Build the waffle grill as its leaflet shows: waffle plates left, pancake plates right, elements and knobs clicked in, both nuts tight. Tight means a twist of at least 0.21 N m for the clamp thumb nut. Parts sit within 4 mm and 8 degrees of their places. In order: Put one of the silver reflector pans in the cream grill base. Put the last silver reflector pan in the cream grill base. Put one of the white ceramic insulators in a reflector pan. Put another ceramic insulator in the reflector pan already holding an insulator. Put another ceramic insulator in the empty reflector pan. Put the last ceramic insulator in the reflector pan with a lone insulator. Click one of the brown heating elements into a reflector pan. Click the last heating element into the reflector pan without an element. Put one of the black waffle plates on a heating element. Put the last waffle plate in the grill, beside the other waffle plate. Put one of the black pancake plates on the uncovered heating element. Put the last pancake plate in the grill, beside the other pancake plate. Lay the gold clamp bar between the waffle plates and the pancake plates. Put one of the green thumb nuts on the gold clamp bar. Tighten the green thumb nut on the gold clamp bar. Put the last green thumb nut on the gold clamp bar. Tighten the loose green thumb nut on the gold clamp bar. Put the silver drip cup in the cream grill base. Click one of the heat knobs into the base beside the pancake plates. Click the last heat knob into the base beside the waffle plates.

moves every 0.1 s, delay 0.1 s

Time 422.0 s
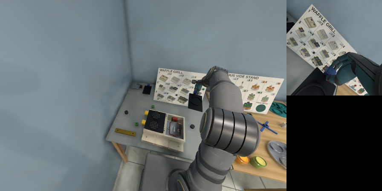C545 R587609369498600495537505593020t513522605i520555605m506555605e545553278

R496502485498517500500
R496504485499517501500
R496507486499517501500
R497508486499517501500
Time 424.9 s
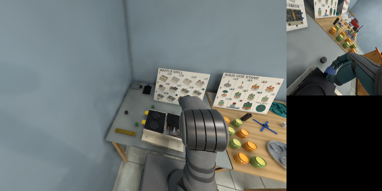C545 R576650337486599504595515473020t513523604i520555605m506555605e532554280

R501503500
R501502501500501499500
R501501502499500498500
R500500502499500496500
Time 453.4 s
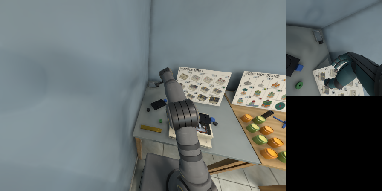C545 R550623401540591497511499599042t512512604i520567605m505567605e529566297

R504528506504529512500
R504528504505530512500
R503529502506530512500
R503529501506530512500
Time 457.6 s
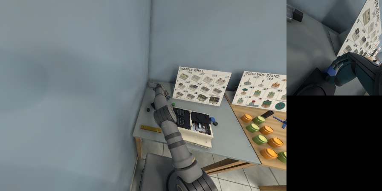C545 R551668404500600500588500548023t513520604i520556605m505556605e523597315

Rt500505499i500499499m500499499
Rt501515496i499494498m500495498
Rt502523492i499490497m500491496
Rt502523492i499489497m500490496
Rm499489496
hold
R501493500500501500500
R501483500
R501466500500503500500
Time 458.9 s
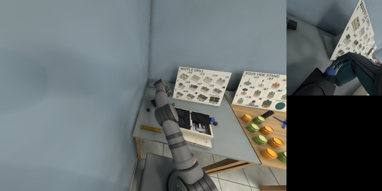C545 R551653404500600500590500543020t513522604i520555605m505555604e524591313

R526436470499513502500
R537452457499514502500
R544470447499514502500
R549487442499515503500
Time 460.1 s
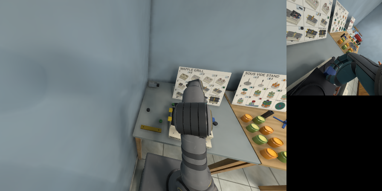C545 R593633354492600501599508493020t513522604i520555605m505555604e533559289

R550510441500512502500e515493490
R546512445500511502500
R540515452500509502500
R529519465500507501500
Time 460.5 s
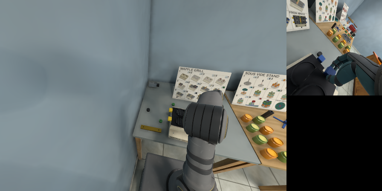C545 R611637333490599503597510478020t513522604i520555605m505555604e538556285

R518522479
R508519491500502500500
R503511497
hold
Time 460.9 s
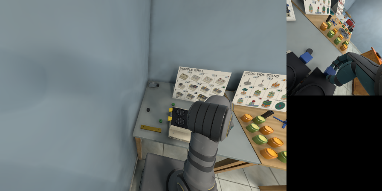C545 R619644324490599503595511472020t513522604i520555605m505555604e541557287

hold
R500499500
R500499500500500501500
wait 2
R498504501502499503500
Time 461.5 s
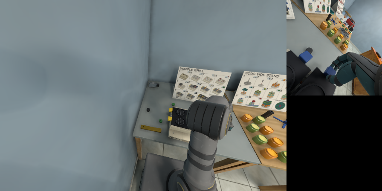C545 R619645323490599503595511472020t513522604i520555605m505555604e541558288

R495509502504499505500
R495511501504499505500
R497509501
R500506500501499502500
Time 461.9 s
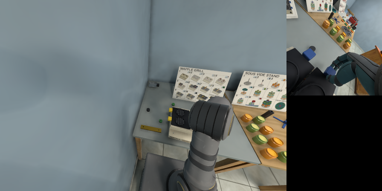C545 R617648324485599506595516473020t513522604i520555605m505555604e543557288

R500505500
R501504500
R500503500500500500500
R501502500500500499500
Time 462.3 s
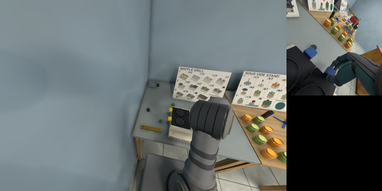C545 R617650324485599506595517474020t513522604i520555605m505555604e543558289

R500500500499500497500
R500500500499500496500
R499499501499500496500
R499500500499501497500
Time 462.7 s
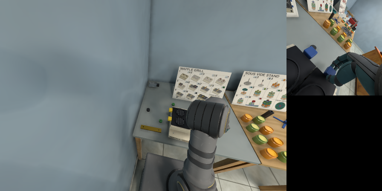C545 R617651324488599506596513474020t513522604i520555605m505555604e542558290

R499499500499500497500t501523492m500491497
R499500500
hold
hold
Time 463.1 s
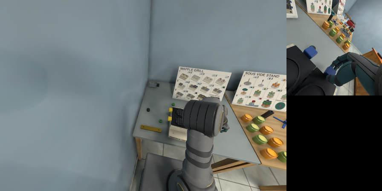C545 R617651324492600504596509474020t513522604i520555605m505555604e540559290

R501494500500500502500
R503489499
R504484499501500503500
R504484498501500503500
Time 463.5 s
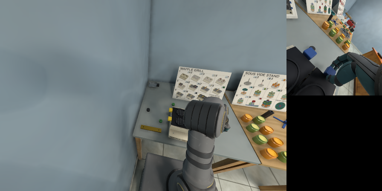C545 R617649324491600504596510474020t513522604i520555605m505555605e540558290

R503488499501500503500
hold
hold
hold
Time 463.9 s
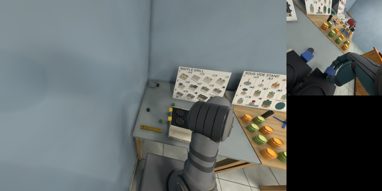C545 R618645324489599505596512474020t512522604i520555605m505555605e541557287

hold
hold
hold
R499500501
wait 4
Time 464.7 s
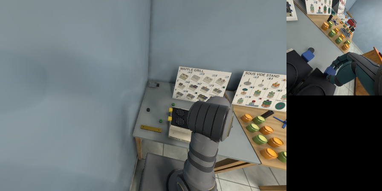C545 R618646324489599505596512474020t512522604i520555605m505555605e541557287

R499504501500502503500
R498509502501503505500
R498510502
R500508500
R501505500
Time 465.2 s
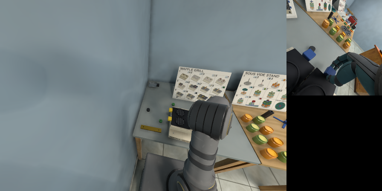C545 R617648324485599506595516472020t512522604i520555605m505555605e542558288

R501505500
R500504500
R500504500
R500502500499500499500t503524491
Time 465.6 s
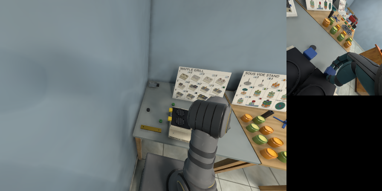C545 R617650324485599506594516471020t512522604i520555605m505555605e543558290

R500501500499500498500
R500499500499500496500
R499499500499500496500
R499500500499500496500
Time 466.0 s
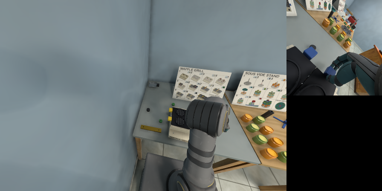C545 R617651324487599505595514471020t512522604i520555605m505555605e542559291

R499500501499500497500
hold
hold
hold
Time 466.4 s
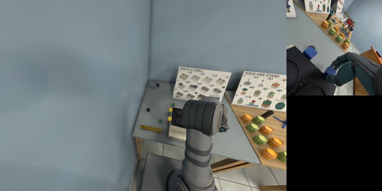C545 R617651324492600504595508471020t513522604i520555605m505555605e539560292

R500501500500500500500t501512497i499495499m500495499
Rt500499500i500499500m500499500
Ri500501500m500501500
Rt500499500i500502500m500502500
Rt500499500i500503500m500502500
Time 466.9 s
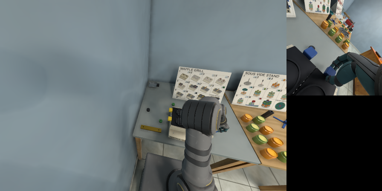C545 R617651324493600504595508471023t513520604i520555605m505555605e539560292

Rt500498500i500503500m500503500
Rt500492500i500509500m500508500
Rt500492500i500509500m500510500
hold
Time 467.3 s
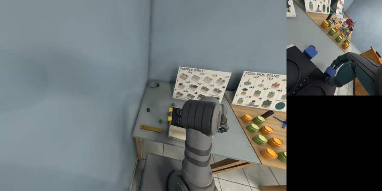C545 R617651324493600504595508471034t512515604i520563605m505562605e539560292

hold
hold
hold
R500495501
R500486500
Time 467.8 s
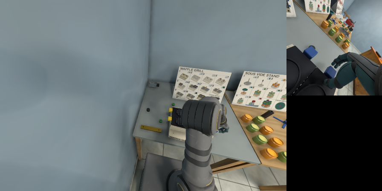C545 R617651324493600504595508471044t512511604i520567605m505568605e539560292

R500473501499497500500
R501460500498492500500
R501447501498484499500
R500436501497477499500
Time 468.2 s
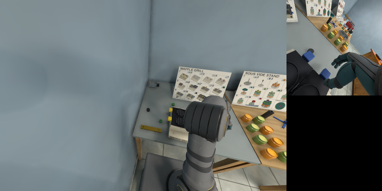C545 R617641325493600502597508477044t512511604i520567605m505568605e539557287

R498437501497475499500
R497448500496478500500
R496461500497481500500e541493442
R495467501497483499500e541500449
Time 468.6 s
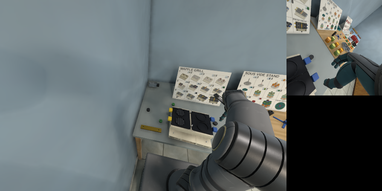C545 R616621325494600497600506504044t512511604i520567605m505568605e545549266

R490464502497481499500e538505451
R480457503497476498500
R468456504496471498500
R458460505497468497500
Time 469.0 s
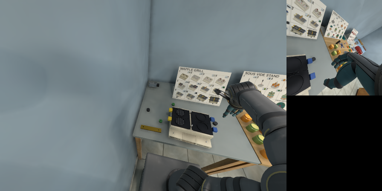C545 R611607325497600492596505529044t512511604i520567605m505568605e558550248

R450470506497468497500e518513470
R444480507497467496500e517512477
R439489508497467496500e516511483
R436495508497467496500e514509489
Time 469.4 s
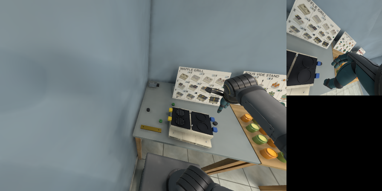C545 R594597327506599490577502563044t512511604i520567605m505568605e565555236

R433499508497467497500e513508494
R430501508498467497500e512506500
R426502509498468497500e509503506
R424502509499470497500e505499512
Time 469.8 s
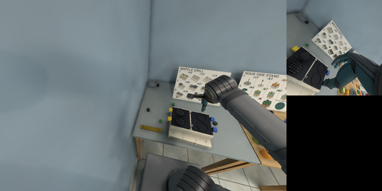C545 R571596330515598491547500588044t512511604i520567605m505568605e570558233

R423502509499477498500e497493518
R423502509500485499500e487487524
R423506509e476482529
R424512509e468481531
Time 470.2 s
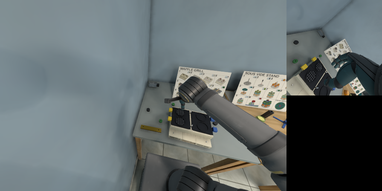C545 R545596333521598496523499597044t512511604i520567605m505568605e569556238

R428523509499499501500e464483530
R436536508
R449550507
R463562505
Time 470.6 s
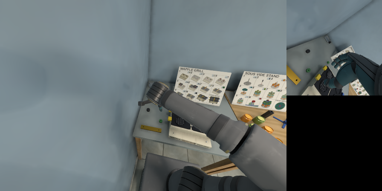C545 R520604335521598495522500598044t512511604i520567605m505568605e558550249

R478570503
R489575501
R497576500
R500575500
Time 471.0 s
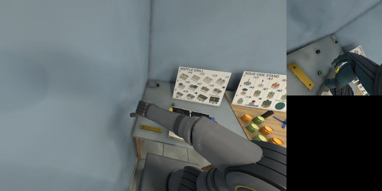C545 R512628336521598495522500598044t512511604i520567605m505568605e545548256

R502568500
R502559500
R502547500
R501536500
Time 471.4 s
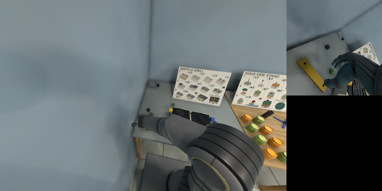C545 R512652336521598495522500598044t512511604i520567605m505568605e533550265

R501523500
R501512500
hold
hold
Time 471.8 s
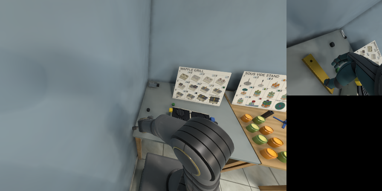C545 R512660336520598495522500598044t512511604i520567605m505568605e526552270

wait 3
R502499500
hold
R502499501
hold
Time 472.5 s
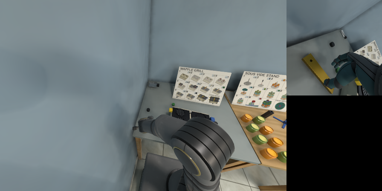C545 R512660336520598495522500598044t512511604i520567605m505568605e526552270

hold
hold
R501511499
R501521499e481508507
R501527499
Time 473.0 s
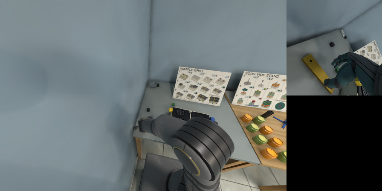C545 R512660336520598495522500598044t512511604i520567605m505568605e526553270

R501523500501499500500
R501517500
R501513500
R501508500
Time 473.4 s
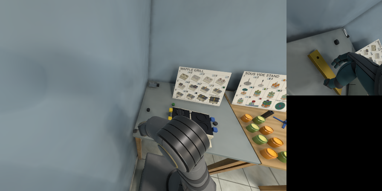C545 R512669336520598496521500598044t512511604i520567605m505568605e518556273

hold
hold
hold
Rt500504500i500498500m500498500
Rt500506500i500496500m500495500
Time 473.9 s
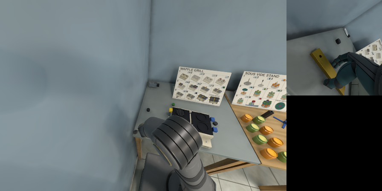C545 R512671336520598496521500598044t512511604i520567605m505568605e516557274

Ri500496500
Rt500505500i500496500m500495500
Rt500504500i500496500m500496500
Rt500504500i500496500m500496500
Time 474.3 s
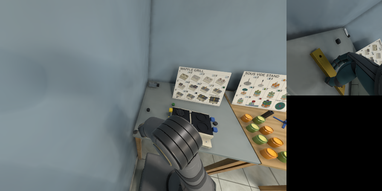C545 R512671336520598496521500598032t513517604i520562605m505562605e516557274

Rt500504500i500496500m500496500
Rt500504500i500496500m500496500
Rt500499500m500498500
Rt500505499i500499500
Rt501515496i499495499m500494498
Rt502523492i499491497m499490496
Rt502524492i499490497m499489496
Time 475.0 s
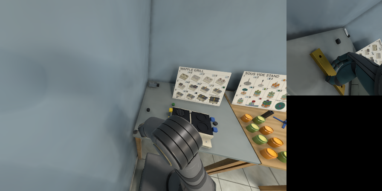C545 R512671336520598496521500598024t513522604i520558605m506558605e516557274

Ri499488497m499488495
R501498501
R501489501500502500500
R501477501500504500500m500488496
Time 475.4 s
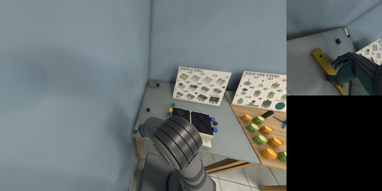C545 R512671336520598496521500598023t513522604i520558605m505557605e516557274

R502461502500510500500
R506449503500516500500
R511440506500523500500
R518437509499528500500
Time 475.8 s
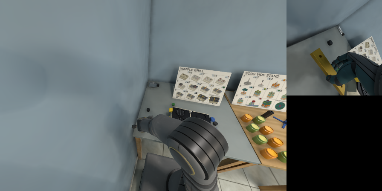C545 R513660337520598495530499595022t513522604i520557605m505557605e524553270

R528443516499531500500
R537453521499532500500
R546469526500532500500
R550482528500533500500
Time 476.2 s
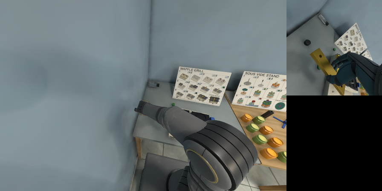C545 R521640341516598488561500579022t513522604i520557605m505557605e532550267

R553492528500533500500
R555497526500532499500
R558499520500532499500
R560500513500532499500
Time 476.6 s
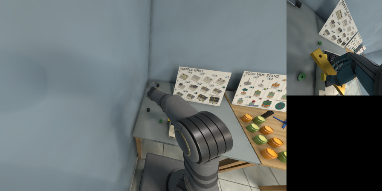C545 R541635351509598481590500544022t513522604i520557605m505557605e529553275

R562500504500532500500
R564499496501531500500
R566500487501531500500
R566501481500530499500
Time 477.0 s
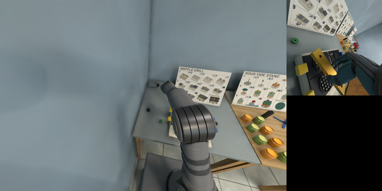C545 R559635353502598479599500512022t513522604i520557605m505557605e529557285

R559505480500525499500
R549510483500520500500
R532516489500513500500
R518519494500508500500
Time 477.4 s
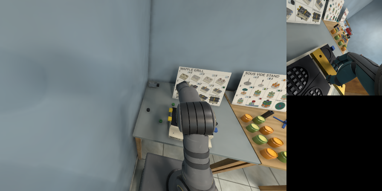C545 R582638346495598480597500477022t513522604i520557605m505557605e534559290

R506514498
hold
hold
hold
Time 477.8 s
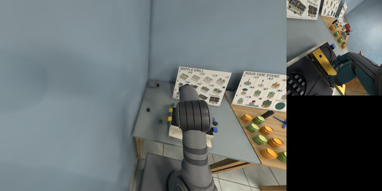C545 R584642345494598480596500472022t513522604i520557605m505557605e535562293

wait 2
R500500500
R500502500
R500504500
R500506500
R501509500
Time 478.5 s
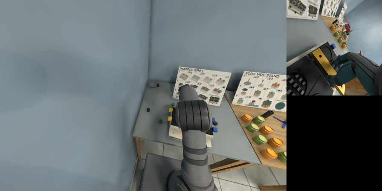C545 R584643345495598480596500472022t513522604i520557605m505557605e534562293

R501512500
R501514500
R500513500
R500509500
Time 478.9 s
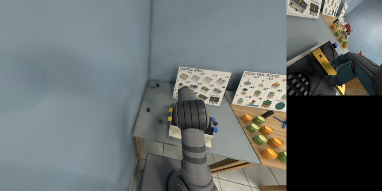C545 R584647345494598480596500472022t513522604i520557605m505557605e534563295

hold
hold
hold
R501501500
R501503500
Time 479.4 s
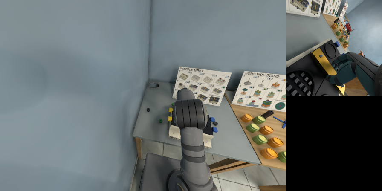C545 R584649345494598480596500472022t513522604i520557605m505557605e534564296

R501504500
R501504500
hold
hold
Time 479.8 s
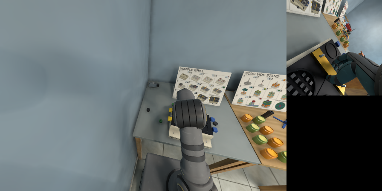C545 R584651345494598480596500472022t513522604i520557605m505557605e534565297

hold
Rt501512497i499494499m500494498
Rt500501500i500499500m500499500
Rt500499500i500501500m500501500
Rt500499500i500502500m500502500
R500501500t500499500i500502500m500502500
Rt500498500i500503500m500503500
Rt500491500i500509500m500508500
